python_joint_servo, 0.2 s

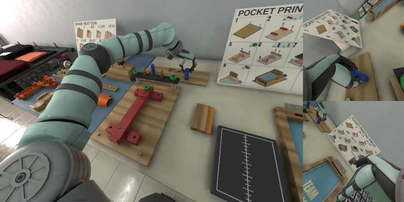R joints 108 91 -62 106 124 -89 51, 540 -272 1085, 0 0 -100, 94 34 0, 81, tips 13 -10 103, 18 89 104, 3 90 105. L joints 103 63 -88 65 141 -61 -19, 687 240 910, 0 0 -100, -65 76 0, 22, tips 13 -22 104, 20 -57 105, 5 -57 105. Torso joints 144. Base. Head 36 35. Camera 201 52 1252, 49 49 -72, 57 -81 -16
right.servo_j([1.877, 1.589, -1.076, 1.854, 2.168, -1.547, 0.889])
right.gripper.move(0.081)
right.move_thumb(0.013, -0.010, 0.103)
right.move_index(0.018, 0.089, 0.104)
right.move_middle(0.003, 0.090, 0.105)
left.servo_j([1.800, 1.105, -1.533, 1.134, 2.456, -1.065, -0.324])
left.gripper.move(0.022)
left.move_thumb(0.013, -0.022, 0.104)
left.move_index(0.020, -0.057, 0.105)
left.move_middle(0.005, -0.057, 0.105)
torso.move(0.144)
base.move(0.000, 0.000, 0.000)
head.move(0.632, 0.604)

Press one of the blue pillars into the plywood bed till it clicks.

left.gripper.move(0.015)
left.move_thumb(0.013, -0.025, 0.104)
left.move_index(0.020, -0.052, 0.105)
left.move_middle(0.005, -0.054, 0.105)
